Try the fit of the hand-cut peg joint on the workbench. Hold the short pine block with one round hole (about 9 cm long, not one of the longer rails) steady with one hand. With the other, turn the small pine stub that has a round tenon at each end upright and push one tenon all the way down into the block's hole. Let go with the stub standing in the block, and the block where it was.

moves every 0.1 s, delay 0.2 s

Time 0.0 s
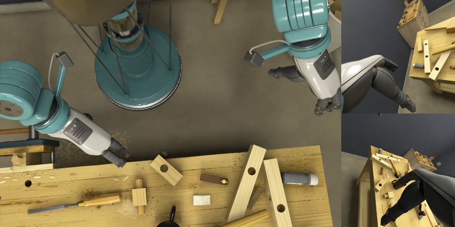C581 R468657263500600500577500436096t515488623i521606624m504606625e376616279 L566645286500600500423500564096t515512623i521394624m504394625e555615372

hold
R501500498499498500500t500506501i500494501m500494500 L495501498498500502500
R503499494496495501500t500511501i500489501m500488500 L487502494495500504500
R505499489494492502500t500511501i500488501m500488500 L478504489492500506500
R508499486492489503500t500512500i500488500m500488500 L471505484490500509500
R509499484490487503500t500512500i500489500m500488500 L467506482488501510500
R508498483490486503500t500512500i500489500m500488500 L466506482487501511500e491515500
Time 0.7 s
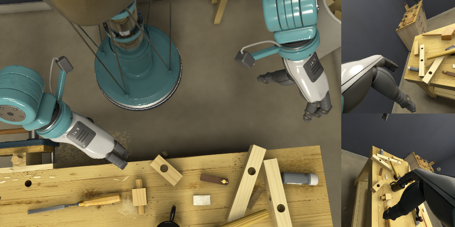C581 R470656259497600492584498445077t515500624i521592626m504593625e378612276 L557646281491599490423500564096t515512623i521394624m504394625e552619372

R508498484490486503500t500505500i500498500m500499500 L466507483487500511500e495510502
R508498484490486502500t501517499i500490499m500495499 L465507483487500511500e498504501
R508499484490486502500t500503500i500497500m500496500e505487493 L465507482487501511500e499502501
R508500484491487503500t500509499i500493499e506495494 L466507482488501511500e499502500
R509499484490487503500t499496500i500501500e506499495 L466507482488500511500e497502498
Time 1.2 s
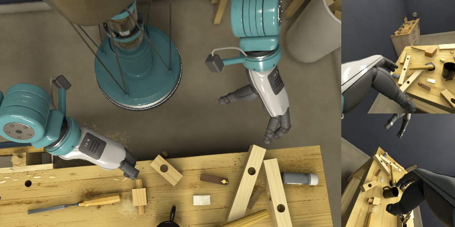C581 R475656249497596473595494470047t516518624i521579625m504582625e381603271 L538649271471590467424500565096t515512623i521394624m504394625e550623372

R509499484490486502500e505499496 L466507482487500511500e495502497
R508499484490486503500 L465507482487501510500e493503496
R507499484491487503500t500498500 L466508483487501510500e491503495
R507499485491488502500 L468507484488500510500e490502494
R506499487492489502500 L472506486490500509500e490501493
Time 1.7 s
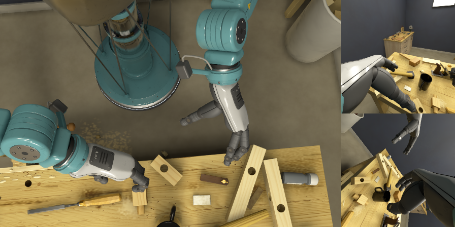C581 R479655240500589455600497495050t515514624i521579625m504580625e384603269 L518653260455573448425500566096t515512623i521394624m504394625e546625370

R505500489494492502500 L478505489493500506500e491500493
R505500491496495501500 L485503491496500503500e493498493
R503500494498497500500 L491502495e495498495
R501499498 L496501498500500501500
R500499500
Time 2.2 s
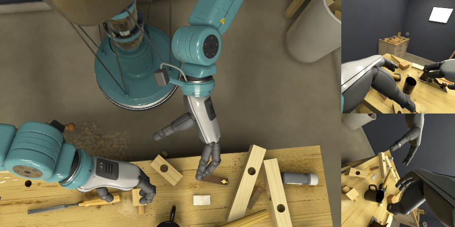C581 R482654234505585447600500509051t515514624i521579625m504580625e385606268 L507654254448562441425500566096t515512623i521394624m504394625e542624367

hold
hold
R500502500 L501502500
R500506500e501504499 L501506500e504499498
R500511500e501508498 L500511500e506503497
R500517499e501512498 L501516500e504512498
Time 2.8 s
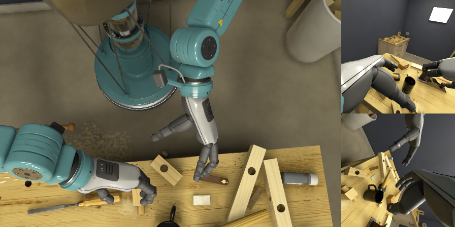C581 R482655234505585447600500509051t515514624i521579625m504580625e385607268 L507655254448562441425500566096t515512623i521394624m504394625e542624366

R500521499e501516499 L501521500e502520500
R500525500e501519499 L500526500e500524500
R500525501e501519498 L499525500e500524500
R500522500e501517498 L500522500e501523499
R500522500e501517498 L500522500e502523500
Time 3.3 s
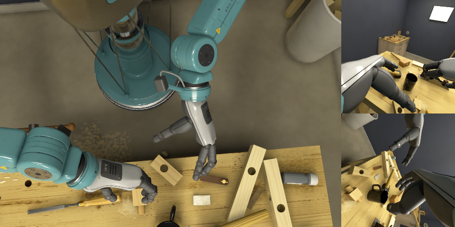C581 R482666234505585447600500509051t515514624i521579625m504580625e386615267 L507666254448562441425499566096t515512623i521394624m504394625e543634366

R500522500e501516498 L500522500e502523499
R500522500e501516498 L500522500e502523499
R500520500e501514497 L500520500e503522499
R500520500500500501500e501514497 L500520500e503522499
R500521500e502514497 L500521500e503523499
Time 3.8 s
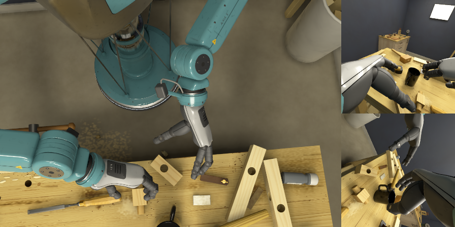C581 R482678234505585447600500509051t515514624i521579625m504580625e386624266 L507678254448562441425500566096t515512623i521394624m504394625e544647365

R500521500e501513497 L501521500e503523499
R500521500e501512497 L500521500e503523499
R500522500e502512497 L500521500e502523499
R500520500e502510497 L500520500e503522499
R500519500e502508497 L500519500e503522498
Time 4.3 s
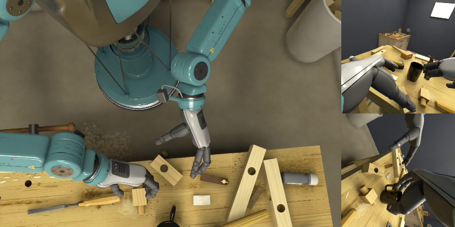C581 R482689234504585447600501509051t515514624i521579625m504580625e387631265 L507690254448562441425500566096t515512623i521394624m504394625e546659365

R500520500e502509497 L500520500e503523498
R500520500e503508497 L500521500e503523498
R500520500e504506497 L500520500e504522498
R500516500e504503497 L500516500e505521498
R500511500e503499498 L499511500e505517497
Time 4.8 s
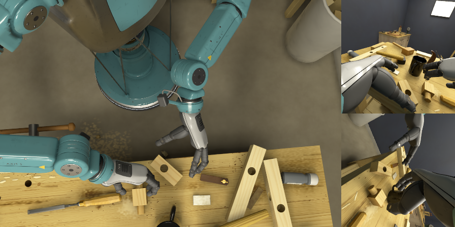C581 R482700234504585447600501509051t515514624i521579625m504580625e388636263 L507701254448562441425500566096t515512623i521394624m504394625e548671364

R500505500500500499500e502498499 Le503509498
hold
hold
hold
hold
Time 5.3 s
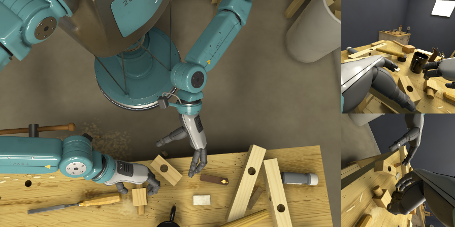C581 R482704234505585447600500509051t515514624i521579625m504580625e389635262 L507704254448562441425500566096t515512623i521394624m504394625e549676363

R500502500 L500502499
R500507498 L498506497
R500514495 L495513494
R500522492 L492520491
R501525490 L491524489499500499500
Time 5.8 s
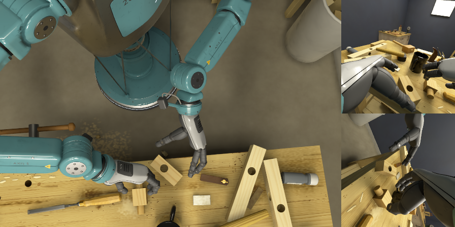C581 R482706233505585447600500509051t515514624i521579625m504580625e389639262 L507706254448562441425500566096t515512623i521394624m504394625e547677362

R501522492500500501500 L492520491
R500516494 L494514494500500500500
R500510497 L497509496
R501506498 L498506497
hold
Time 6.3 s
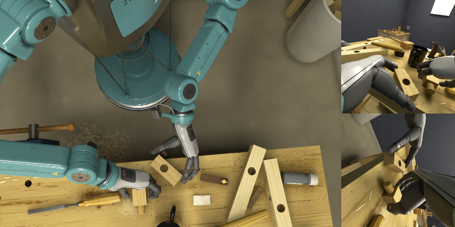C581 R482717229504585447600501509051t515514624i521579625m504580625e389651263 L503715249448562441425500566096t515512623i521394624m504394625e539680360

hold
hold
Rt500503500i500497500m500497500 L500501500t500498501i500503501m500503500
R500501500t500505500i500495500m500495500 Lt500492501i500508501m500508500
Rm500495500 Lt500496501i500505501m500501500
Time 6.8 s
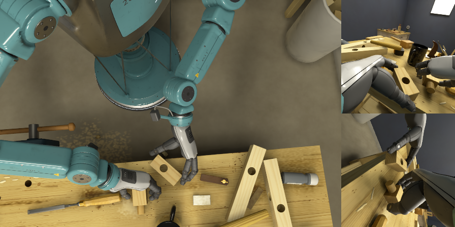C581 R482718229504585447600501509050t515514624i521579625m504579625e390652263 L502717249448562441425500566096t515512623i521395624m504394625e538681360

Rt500504500i500495500m500495500 Lt500489503i500507502m500505501
Rt500504500i500496500m500495500 Lt500482504i500510503m500506501
Ri500496500m500495500 Lt500474503i499516503m500510500
Rt500504500i500496500m500495500 Lt500476503m500507500
R500499500501501500500t500499500i500496500m500499500 Li498518503
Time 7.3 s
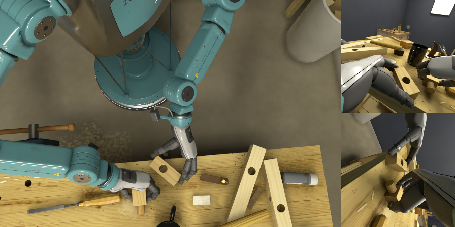C581 R482718229504585447600501509036t515520624i521572625m504572625e390652263 L502716249448561441425500566090t515505625i522399626m504401626e538681360

R501491501503501499500t500503500i500499500m500499500 Lt501478502
R502481501505502498500t501513498i500494499m500496499
R503478502509505498500t502522495i500489497m500493498 L501502500
R505480504514507497500t502524494i499486496m500492497 L500503500
R506482505516508496500t502524494i499484496m500490497
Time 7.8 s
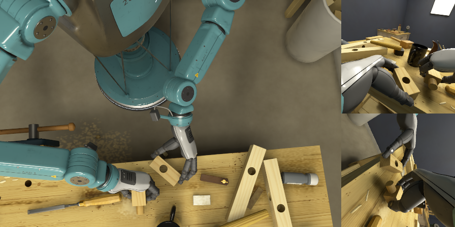C581 R483712230504589454600498505033t515522624i521570625m504570626e389648263 L502716249448561441425501566087t515503625i522400626m504401626e538681360

R507483505516508495500 L501504500
R509485507516508495500
R510487509517508496500t501524493 L500505500
R510488509517507496500
R510489509516507496500
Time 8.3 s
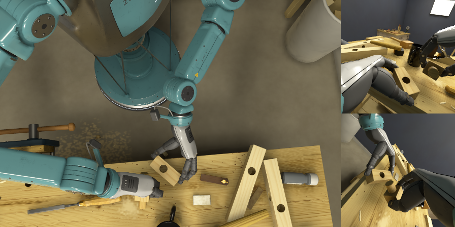C581 R487703235507598482599491488032t515522624i521569625m504570625e391649262 L502717249448561440425501566087t516503626i522400626m504401626e538681360

R510491509516508496500
R511492509516508495500
R511494509516508495500
R510495509516508496500
R510497509516508496500
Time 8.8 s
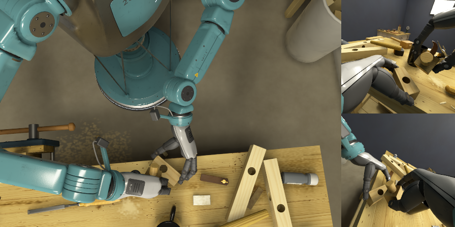C581 R493698241515598510595489471032t515522624i521570625m504570626e393655261 L502717249448561440425501566087t516503626i522400626m504401626e538681360

R509498509516508496500
R508500508516508496500
R507501507516508495500 Lt499480502m501507500
R506503505516508495500
R505504504516508496500
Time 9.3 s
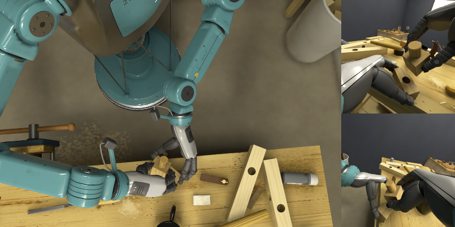C581 R498697247526590536588493454032t515522624i521570625m504570626e395660262 L502717249448561440425501566087t516503626i522400626m504401626e538681360

R503505503514506497500
R502504501511505497500
R501504500507504498500
R500503500504502499500
R500503500502501499500
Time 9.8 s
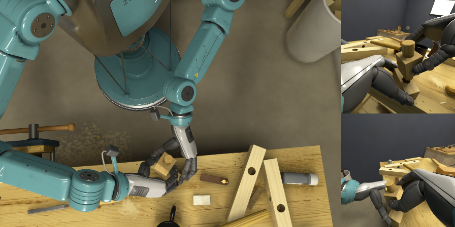C581 R500699249536578552582499443032t515522624i521570625m504570626e395663263 L502717249448561440425501566087t516503625i522400626m505402626e538681360

hold
R501501499500500500500
hold
hold
hold
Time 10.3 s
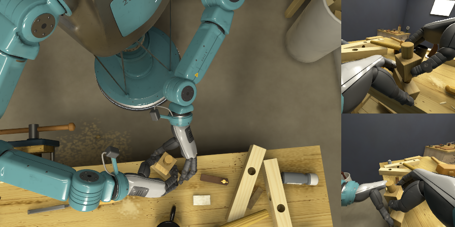C581 R500699249537576553582500443032t515522624i521570625m504570626e395664263 L502717249448561440425501566087t516503626i522400626m505402626e538681360

R499501499
R499502497499500499500
R499504496
R500504497
R500504499501499499500
R500503500504499497500
R500502499507500495500
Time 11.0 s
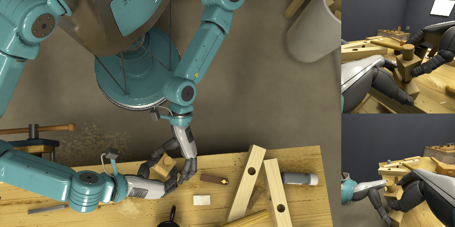C581 R500701248538576552582498443032t515522624i521570625m504570626e395665264 L502717249448561440425501566087t516503625i522400626m505402626e538681360

R499502498510501493500
R498502497511500493500
R497504496510500493500
R497505495509500494500
R497506495507500495500
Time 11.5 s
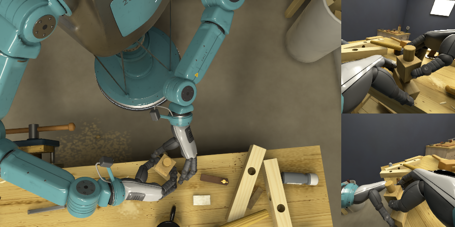C581 R500701248545563563582498443032t515522624i521570625m504570626e395672267 L502717249448561440425501566087t516503625i522400626m505402626e538681360

R497506496506500496500
R498506497 Lt500481502i497517503
R498507497
hold
Rt500523493
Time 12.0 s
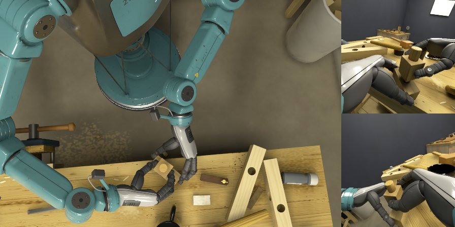C581 R498702246550553568582497442032t516523624i521570625m504570625e397677269 L502717249448561440425501566087t516503625i522400626m505402626e538681360

R500504500
hold
Rt499524493i500484495
R500505500t501534488i499477492m501487495
R500508500t501535487
R500510500i499477492
R500510500
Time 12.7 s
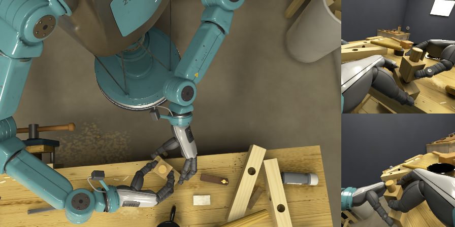C581 R498703246550553568582497442032t516523624i521569625m504569625e397678269 L502717249448561440425502566088t516503625i522399626m505402626e538681360

R500510500
R500511500
R500511500
R500511500
R500511500
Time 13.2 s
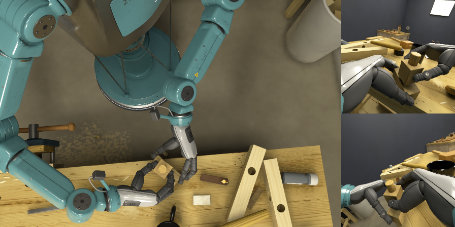C581 R498706246550553569582497442031t516523624i522569625m505569625e398679270 L502717249448561440425502566088t516503625i522399626m505402626e538681360

R500510500
R500509500
R500509500500500502500
hold
hold
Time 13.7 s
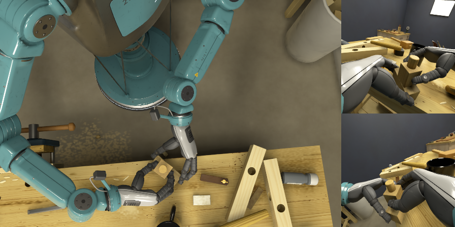C581 R498708246550552569582497442031t517523624i522569625m505569625e398680270 L502717249448561440425502566088t516503625i522399626m505402626e538681360

R500505500t499524493i499485495m500491497 L500503500t500488502i497512503m500505501
R500502501t500506499i500496499m500498499 L500502500t500497501i499503501m500501500e503496499
R500500500t500499500i500501500m500501500 L500501500t500501500i500499500m500499500e502496498
R500499500t500499500i500501500m500501500 Lm500498500
R500498500t500499500i500502500m500502500 L499500500t500499501i500499500m500497500
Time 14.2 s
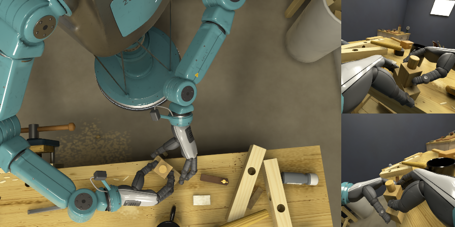C581 R498708246550553569582498442034t517521624i522571625m505571625e398679270 L503717249449562440425501566092t516507625i523398626m505401626e538680360

R500498500t500498500i500502500m500502500 L500499500t501500500m500497500
R498495497t500494500i500506500m500507500 L502495502t501501500i499500500m500497500
R496490494t499489500i499511500m499511500 L504490505t501502500
R493483490t499489500i499512500m499512500 L507483508t500501500
R490477486i499508500 L510476511t499502499i499499499m500497499
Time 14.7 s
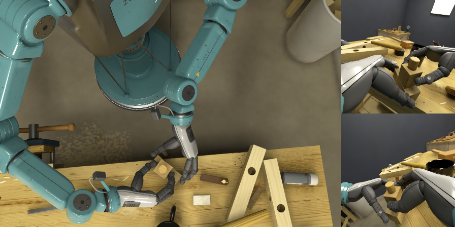C581 R497705244550553568582498442047t516515624i522577625m505578625e397678269 L503714250448562441425500566096t517508624i523397625m505397626e540680360

R488471482 L513469514t499503499i499498499e527488509
R486468481t500499500m500501500 L515466517t499503499e531479508
R487470482 L514468516e529474507
R489474484 L511473513m499499500e522478507
R492481488 L508481509
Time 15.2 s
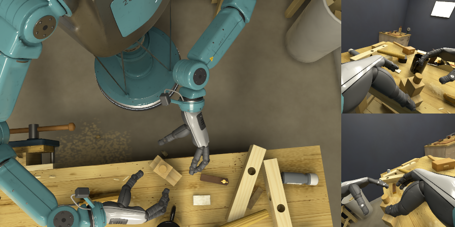C581 R491690235550553568582498442062t515508624i521585625m504585625e395670266 L510698257448561440425501566096t515511623i521399626m505394625e554671364

R495487492 L506487506t500501500
R497494496 L503494503
L501498501
hold
hold
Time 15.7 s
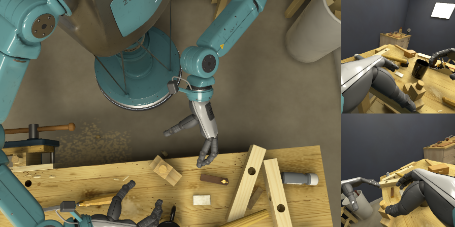C581 R488684232550553569582498442062t515508624i521585625m504585625e395667264 L513692260448562441425500566096t515512623i521399626m504394625e559667366

hold
hold
hold
hold
hold
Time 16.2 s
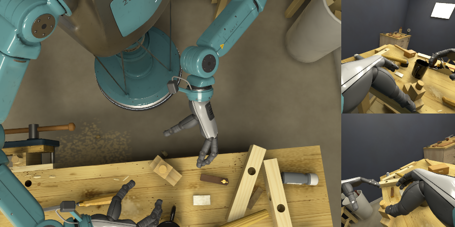C581 R488684232550553569582498442062t515508624i521585625m504585625e395667264 L513692260448562441425500566096t515512623i521399626m504394625e559667366

hold
hold
hold
hold
hold
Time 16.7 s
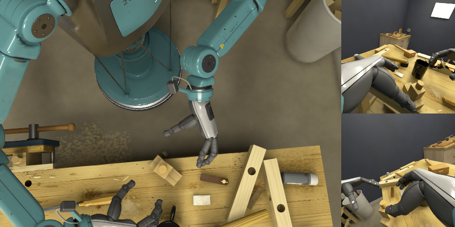C581 R488684232550553569582498442062t515508624i521585625m504585625e395667264 L513692260448562441425500566096t515512623i521399626m504394625e559667366

done
